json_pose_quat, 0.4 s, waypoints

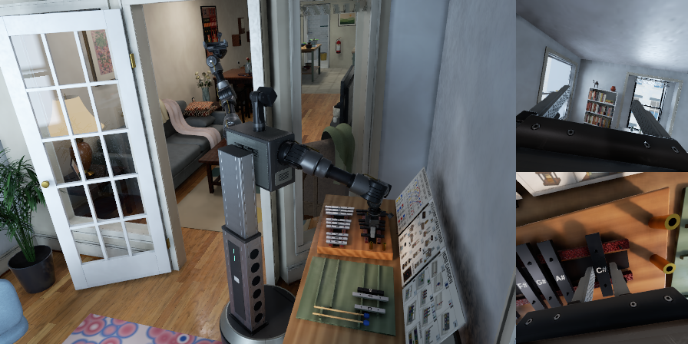R 440 -470 80, 0 0 -100, -81 -58 0, 28. L 175 491 1081, -63 -71 33, -75 66 -3, 110. Base. Camera -1086 -1409 1241, 57 71 -40, 76 -64 -6
{"right": {"position": [0.440, -0.470, 0.080], "rotation": [0.001, -0.890, 0.456, 0.001], "gripper": 0.028}, "left": {"position": [0.175, 0.491, 1.081], "rotation": [0.738, 0.229, -0.533, 0.345], "gripper": 0.110}, "base": [0.000, 0.000, 0.000]}

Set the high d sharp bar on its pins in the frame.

{"right": {"position": [0.393, -0.501, 0.120], "rotation": [0.001, -0.888, 0.460, 0.000]}}
